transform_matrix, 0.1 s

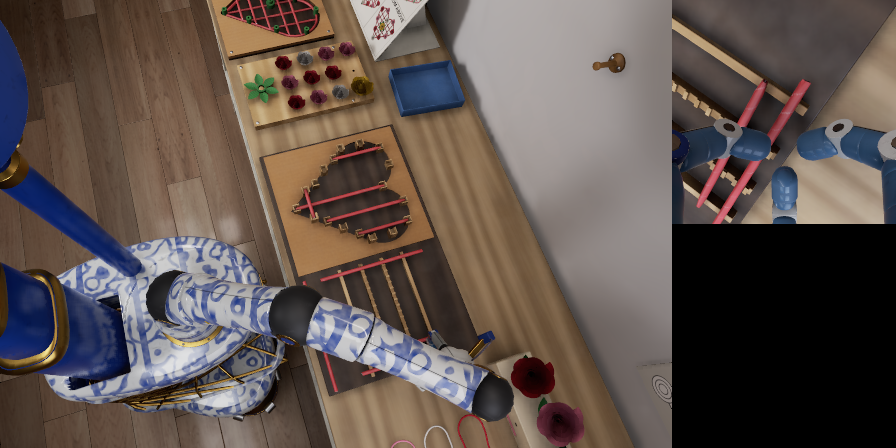R 536 -264 51, 0 32 -95, 0 -95 -32, 21, tips 0 -18 132, 16 9 133, -16 10 132. Base. Camera 258 -270 1092, 15 31 -94, 95 -29 6
matrix: 1.000 -0.001 -0.001 0.536 -0.001 -0.946 0.325 -0.264 -0.001 -0.325 -0.946 0.051; gripper: 0.021; thumb: 0.000 -0.018 0.132; index: 0.016 0.009 0.133; middle: -0.016 0.010 0.132
base: 0.000 0.000 0.000

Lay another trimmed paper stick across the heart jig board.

matrix: 1.000 -0.001 -0.001 0.535 -0.001 -0.946 0.324 -0.263 -0.002 -0.324 -0.946 0.048
